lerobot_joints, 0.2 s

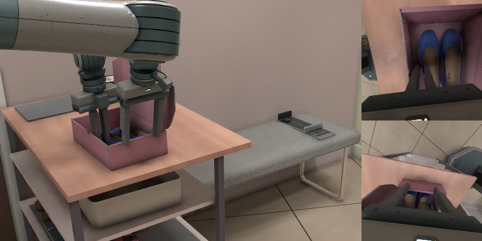R joints 82 19 -103 94 86 -63 -23, 578 16 827, -3 22 -98, -99 -15 0, 83. L joints 82 32 -114 114 68 -68 10, 505 140 774, 4 1 -100, 98 22 4, 14. Torso joints 726. Base. Camera 178 -1142 1331, 38 85 -36, 90 -42 -5
{"right_j1.pos": 81.8, "right_j2.pos": 19.0, "right_j3.pos": -103.3, "right_j4.pos": 94.2, "right_j5.pos": 85.7, "right_j6.pos": -62.9, "right_j7.pos": -22.9, "right_grip.pos": 65, "left_j1.pos": 81.7, "left_j2.pos": 32.2, "left_j3.pos": -114.1, "left_j4.pos": 113.6, "left_j5.pos": 68.0, "left_j6.pos": -67.5, "left_j7.pos": 10.4, "left_grip.pos": 11, "t1.pos": 726.1, "forward.pos": 0.0, "left.pos": 0.0, "turn_left.pos": 0.0}

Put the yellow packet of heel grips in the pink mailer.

{"right_j1.pos": 81.5, "right_j2.pos": 18.6, "right_j3.pos": -103.9, "right_j4.pos": 93.7, "right_j5.pos": 85.1, "right_j6.pos": -63.0, "right_j7.pos": -22.6, "right_grip.pos": 65, "left_j1.pos": 84.2, "left_j2.pos": 33.8, "left_j3.pos": -112.7, "left_j4.pos": 116.2, "left_j5.pos": 70.6, "left_j6.pos": -69.6, "left_j7.pos": 12.0, "left_grip.pos": 16, "t1.pos": 725.6, "forward.pos": 0.0, "left.pos": 0.0, "turn_left.pos": 0.0}
